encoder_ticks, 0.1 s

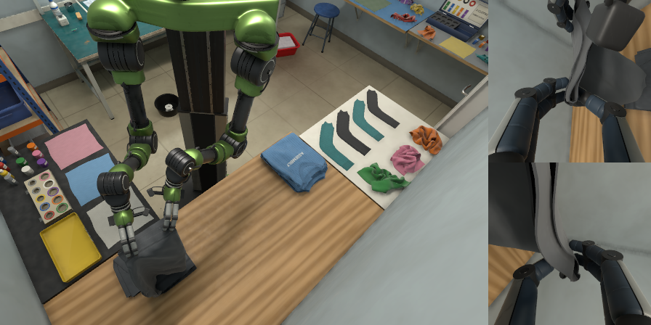R joints -4 10 117 4 -98 -22, 654 -130 1248, 86 36 -36, 27 27 92, 0, tips 0 -9 143, 12 8 145, -12 9 144. L joints -35 9 122 1 -101 49, 562 -34 1250, 89 -4 -46, -43 -41 -80, 1, tips 0 9 143, 12 -9 145, -12 -8 145. Torso joints 836. Base. Camera 860 183 2160, -54 3 -84, -4 100 7
2000,2166,3382,2094,932,1799,0,0,-9,143,12,8,145,-12,9,144,1651,2150,3436,2054,900,2608,1,0,9,143,12,-9,145,-12,-8,145,836,0,0,2048

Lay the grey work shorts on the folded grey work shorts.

2029,2132,3414,2097,916,1770,0,0,8,133,12,-6,138,-12,-4,139,1625,2142,3438,2087,899,2664,0,0,-8,134,12,4,139,-12,6,139,836,0,0,2048
